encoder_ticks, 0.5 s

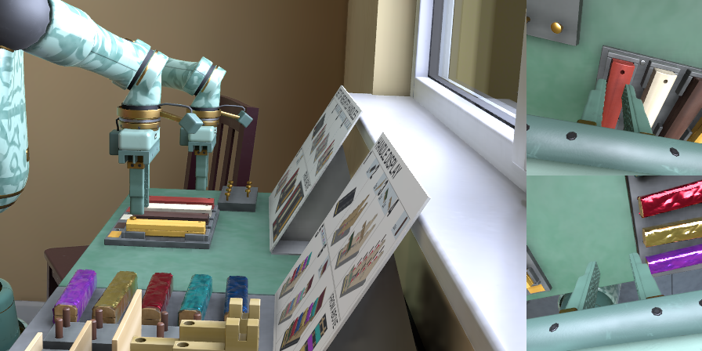R joints 104 79 -116 134 101 -88 96, 338 -328 127, 0 0 -100, -23 -97 0, 39. L joints 73 17 -80 85 100 -108 87, 493 53 72, -1 0 -100, -23 -97 0, 22. Torso joints 294. Camera 235 -1672 460, 21 95 -21, 98 -21 4
3229,2943,724,3569,3195,1050,3142,39,2875,2244,1134,3021,3186,814,3044,22,294

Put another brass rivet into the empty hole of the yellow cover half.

3227,2942,723,3568,3192,1052,3141,39,2868,2272,1198,2873,3161,842,2850,22,295
